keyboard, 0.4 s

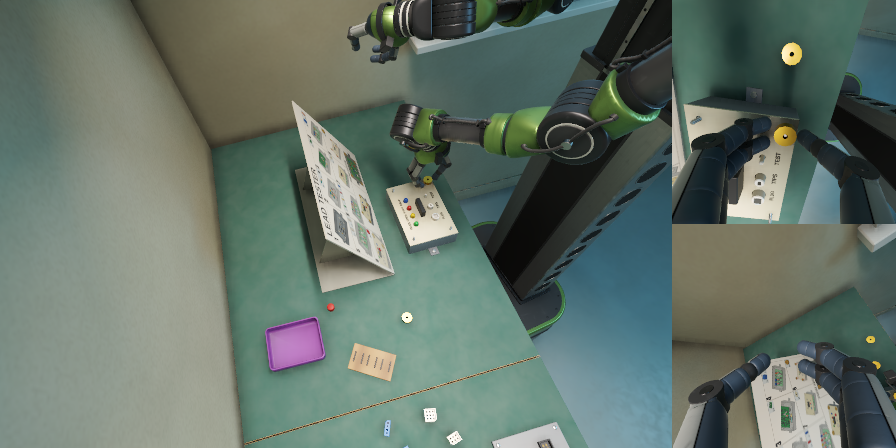R 20 529 774, -38 75 54, 89 46 0, 29, tips 0 -23 145, 12 23 147, -12 22 147. L 175 859 661, 0 100 -1, 95 0 31, 28, tips 0 23 145, 12 -22 146, -12 -22 146. Base. Camera 926, -8 85 52, 100 9 0

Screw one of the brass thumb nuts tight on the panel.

R> x1 L> q49 x1
